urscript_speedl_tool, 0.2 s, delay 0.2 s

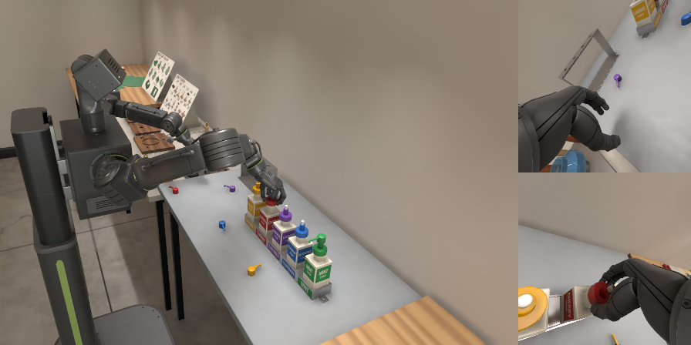R 67 671 1116, -1 100 1, 97 1 -25, 32, tips 12 17 104, 20 62 105, 5 61 105, -8 35 48, -18 34 44. L -239 739 1511, 0 100 0, -100 0 3, 45, tips 12 -11 104, 20 -68 105, 5 -68 106, -8 -34 55, -18 -33 50. Base. Camera 829, 2 45 89, 100 -4 0

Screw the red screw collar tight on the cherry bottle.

speedl(in_tool([-0.001, 0.002, -0.001, -0.01, -0.02, 0.02]), a=5) # right
rq_move(201) # right
set_thumb([0.000, 0.000, 0.000]) # right
set_index([0.000, 0.000, 0.000]) # right
set_middle([0.000, 0.000, 0.000]) # right
set_ring([0.000, 0.000, 0.000]) # right
set_little([0.000, 0.000, 0.000]) # right
speedl(in_tool([0.004, -0.001, -0.002, 0.00, 0.00, 0.00]), a=5) # left
rq_move(112) # left
set_thumb([0.000, 0.000, 0.000]) # left
set_index([0.000, 0.000, 0.000]) # left
set_middle([0.000, 0.000, 0.000]) # left
set_ring([0.000, 0.000, 0.000]) # left
set_little([0.000, 0.000, 0.000]) # left
set_base([0.000, 0.000, 0.00])
